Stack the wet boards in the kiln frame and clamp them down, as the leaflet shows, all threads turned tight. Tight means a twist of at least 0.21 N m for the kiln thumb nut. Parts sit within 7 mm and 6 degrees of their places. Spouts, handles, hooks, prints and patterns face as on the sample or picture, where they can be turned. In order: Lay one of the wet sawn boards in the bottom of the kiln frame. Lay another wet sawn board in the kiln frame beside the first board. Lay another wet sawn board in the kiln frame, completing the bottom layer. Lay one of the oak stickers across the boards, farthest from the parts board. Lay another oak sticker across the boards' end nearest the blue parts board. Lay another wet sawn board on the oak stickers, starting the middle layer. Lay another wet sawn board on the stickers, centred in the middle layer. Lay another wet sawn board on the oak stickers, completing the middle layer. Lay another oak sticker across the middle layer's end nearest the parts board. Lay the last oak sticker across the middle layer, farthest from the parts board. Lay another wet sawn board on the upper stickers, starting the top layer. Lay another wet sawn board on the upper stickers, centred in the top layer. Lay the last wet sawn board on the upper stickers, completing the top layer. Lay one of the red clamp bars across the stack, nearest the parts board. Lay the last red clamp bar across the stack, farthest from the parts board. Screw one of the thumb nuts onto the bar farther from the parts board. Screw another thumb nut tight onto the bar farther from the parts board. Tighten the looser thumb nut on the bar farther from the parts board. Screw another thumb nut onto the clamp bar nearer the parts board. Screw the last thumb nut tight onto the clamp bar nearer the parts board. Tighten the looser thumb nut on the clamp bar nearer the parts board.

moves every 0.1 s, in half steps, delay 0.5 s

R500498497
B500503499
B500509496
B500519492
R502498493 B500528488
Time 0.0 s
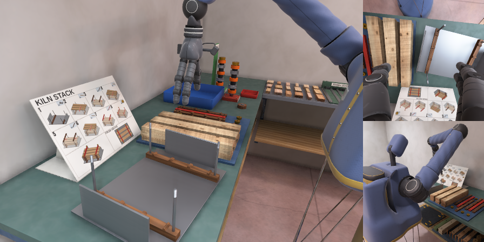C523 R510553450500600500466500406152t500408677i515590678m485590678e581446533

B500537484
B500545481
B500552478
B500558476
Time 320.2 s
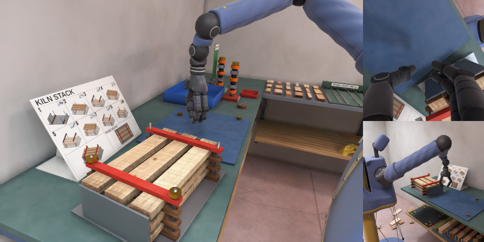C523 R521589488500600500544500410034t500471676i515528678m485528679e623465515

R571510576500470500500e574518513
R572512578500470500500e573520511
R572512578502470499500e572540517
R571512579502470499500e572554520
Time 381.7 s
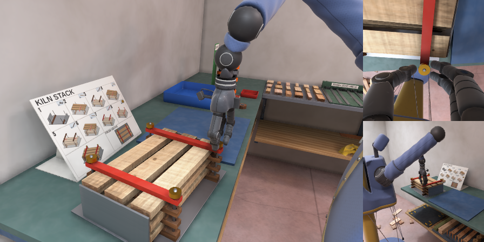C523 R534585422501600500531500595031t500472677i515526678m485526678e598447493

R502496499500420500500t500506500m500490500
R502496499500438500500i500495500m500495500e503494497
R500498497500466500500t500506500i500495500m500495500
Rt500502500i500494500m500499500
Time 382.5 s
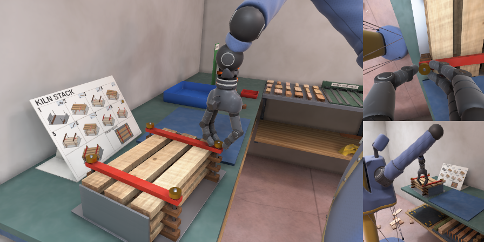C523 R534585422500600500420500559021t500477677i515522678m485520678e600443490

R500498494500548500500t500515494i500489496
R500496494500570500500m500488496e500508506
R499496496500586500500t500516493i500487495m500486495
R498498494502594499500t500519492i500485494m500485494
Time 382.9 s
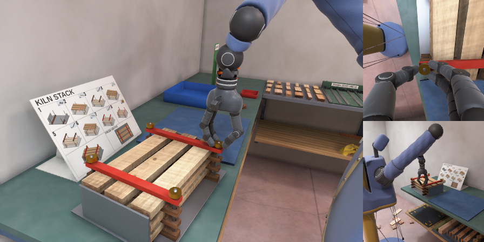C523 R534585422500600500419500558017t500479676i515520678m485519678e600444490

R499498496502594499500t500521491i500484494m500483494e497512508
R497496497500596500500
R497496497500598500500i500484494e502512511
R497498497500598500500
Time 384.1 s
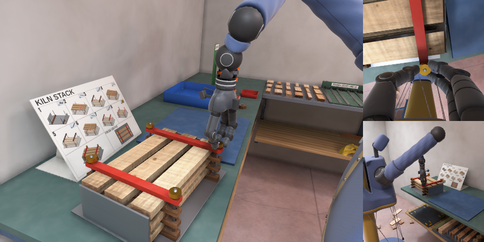C523 R533586421500600500578500563015t500481676i515519678m485518678e598450495

R501498502500598500500e503512510
R501498502502600499500
R503496500502600499500
R503498500500596500500e505514512
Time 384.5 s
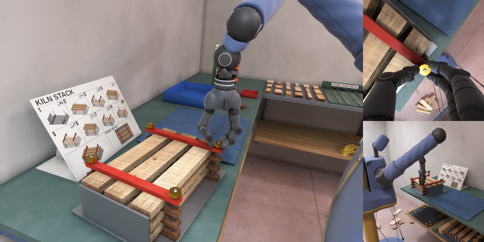C523 R533586422501600500600499493015t500481676i515519678m485518678e598452496

R503498500500594500500
R504496499503596500500e502510509
R504498499502596499500
R503498497500594500500e502510509
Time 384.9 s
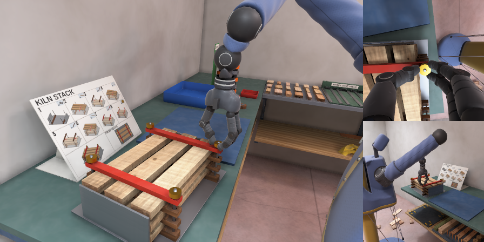C523 R533586423500600500569500428015t500481676i515519678m485518678e597455498

R505498496500594500500
R505498496502594499500e500508506
R505498496502594499500
R503498495502596499500m500482493e500508506
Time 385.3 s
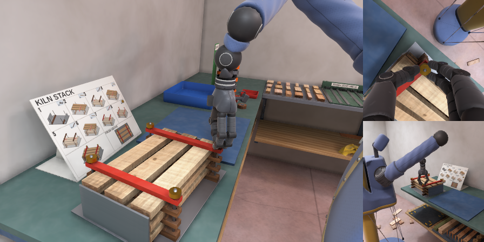C523 R534586423500600500505500400015t500481676i515519678m485518678e598457500

R503498495500594500500
R503498495500594500500t500518492i500485494m500484493
R503498495502584499500t500508497i500493498m500493498e498510507
R502498496502566499500t500499500i500501500m500501500
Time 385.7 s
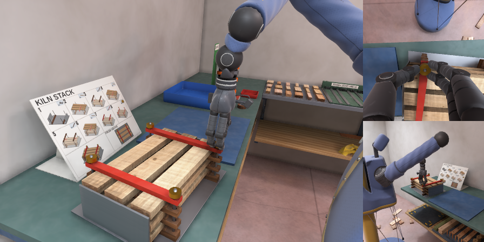C523 R534586423500600500440500420015t500481676i515519678m485518678e598459501

R502498496500524500500t500498500i500502500m500502500
R500498497500478500500t500497500i500503500m500503500
R499498498500440500500t500497500i500503500m500503500e503494497
R497498497500418500500t500495500i500505500m500506500
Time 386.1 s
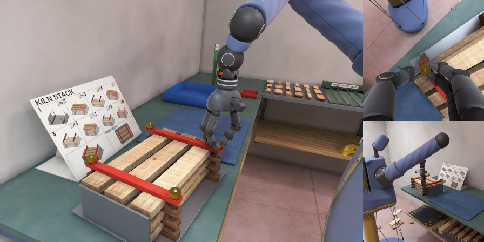C523 R535586422500600500403500478015t500481676i515519678m485518678e597461502

R497498497500408500500t500494500m500506500e503494497
R499498498500404500500t500497500i500502500m500504500
R499496498500404500500m500501500e503494497
R499498498500406500500
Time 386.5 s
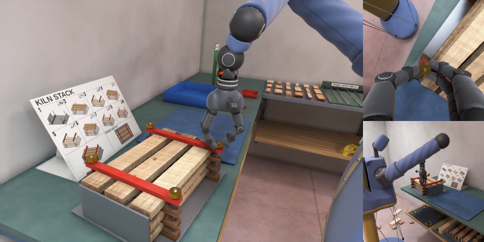C523 R535586422500600500401500483022t500478676i515523678m485521678e597460502

R499498498500406500500e503492495
R499498498500406500500
R497496497501406502500
R499498496501406502500e502492496
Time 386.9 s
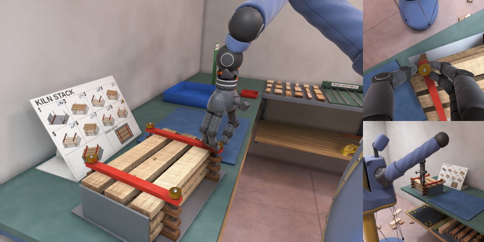C523 R534586423500600500434500425032t500472676i515526678m485527678e598458501

R499498496500406500500
R499498496500406500500e502492496
R499498496500406500500
R499496496500406500500e503492495
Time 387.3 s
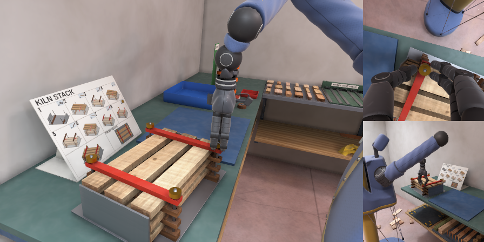C523 R534586423500600500498500400031t500473676i515526678m485527678e598457500

R499498496500404500500
R499498496500402500500e503492495
R500498494500400500500
R500496494500400500500e503492497
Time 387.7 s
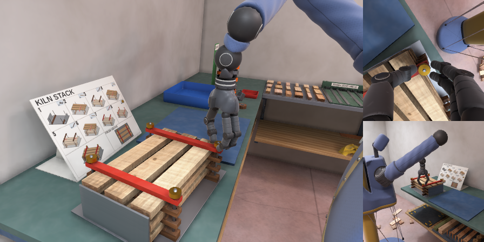C523 R533586423500600500564500423031t500473676i515526678m485527678e597454498

R502498496500402500500
R502498496500402500500e505490496
R502498496498402501500
R500496494498400501500e507490496
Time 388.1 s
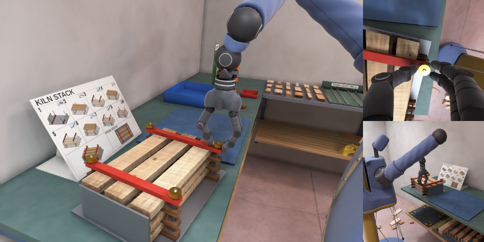C523 R533586422501600500599499484031t500473676i515526678m485527678e597452496

R502498496500402500500
R502498496500402500500e503492495
R502498496500400500500
R503498497500402500500e506492498
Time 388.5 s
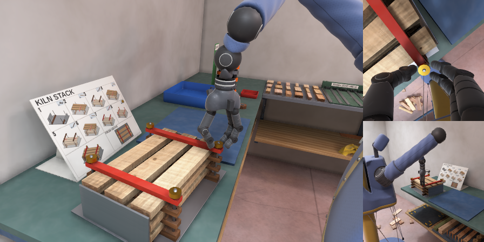C523 R533586422501600500584499555031t500473676i515526678m485527678e598450495

R503498497500404500500
R503498497500406500500e506492498
R503498497500406500500
R503498497500412500500t500506500i500493500m500493500e507494499
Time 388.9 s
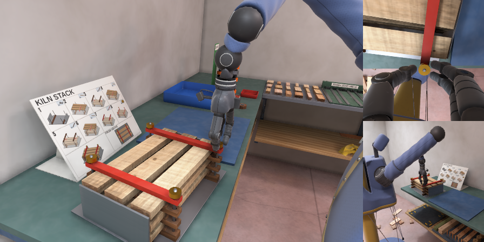C523 R534586422501600500526500597031t500473676i515526678m485527678e598447493

R502498499500426500500t500501500i500499500m500499500
R502496499500446500500t500507498i500494498m500494498
R500496497500474500500t500504500i500495500m500495500
hold
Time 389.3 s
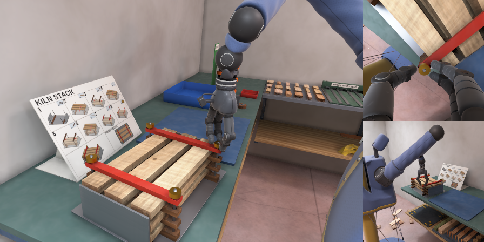C523 R534586422500600500456500590031t500473676i515526678m485527678e599445491

R500498497500500500500t500498501i500501501m500501501
Rt500507497i500495498m500496498
Rt500515493i500489495m500489495
Rt500521491i500484494m500485494
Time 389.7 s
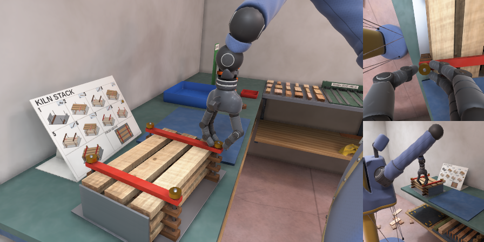C523 R534586422500600500419500559022t500477676i515522677m485522677e599444490

Rt500519492i500485494
R502498496500518500500t500519492i500485494m500486495e501500502
R500498494500542500500t500519492
R499498496500566500500i500484494
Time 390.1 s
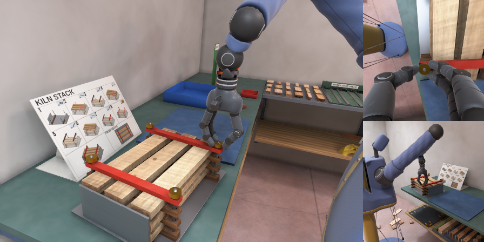C523 R534586422500600500419500558018t500479675i515520678m485520677e599444491

R499498496500584500500e499510508
R498498494500594500500
R496498495502596499500
R497498497500596500500e498514510
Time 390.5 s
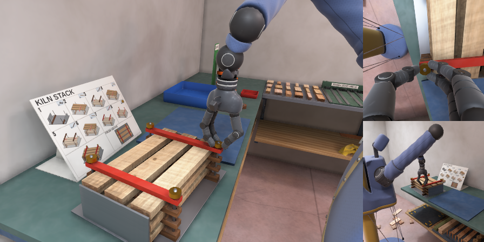C523 R535586422500600500428500570016t500480675i515520677m485519677e599444491

R497498497500596500500
R497498497500598500500
R497498500500598500500e501514510
R497498500500598500500
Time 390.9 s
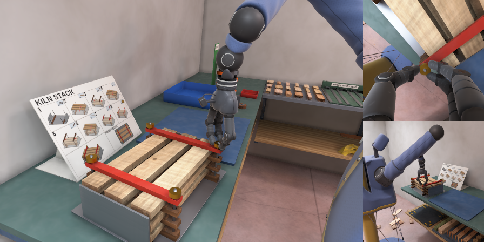C523 R534586421500600500486500599016t500480675i515519677m485518677e598447492

R497498500502600499500
R497498500502600499500e498512510
R498498501501600502500
R498498501501598502500e503512510
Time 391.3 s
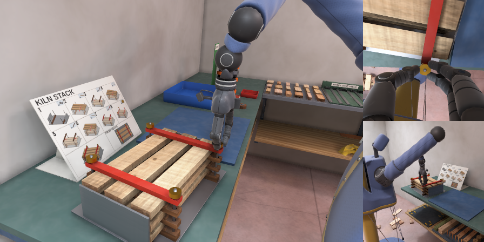C523 R533586421500600500555500583016t500480675i515519677m485518677e598449494

R501498502500598500500
R501498502500600500500e503512510
R501498502502600499500
R501498502502600499500
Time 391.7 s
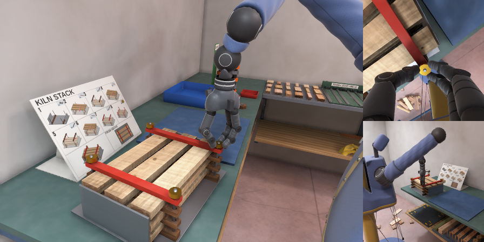C523 R533586422500600500597500524016t500480675i515519677m485518677e597451496

R503498500500598500500e503514513
R503498500500596500500
R503498500502596499500e502510509
R504498499502596499500
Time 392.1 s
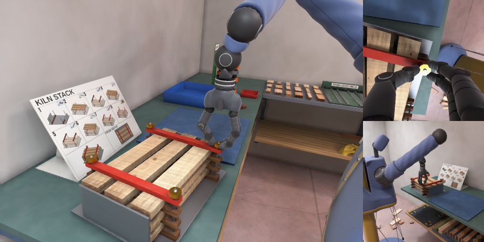C523 R533586422500600500588500453016t500480675i515519677m485518677e597453497

R504498499501594502500e505510509
R504498499500594500500
R505498496500594500500e502512509
R505498496502594499500
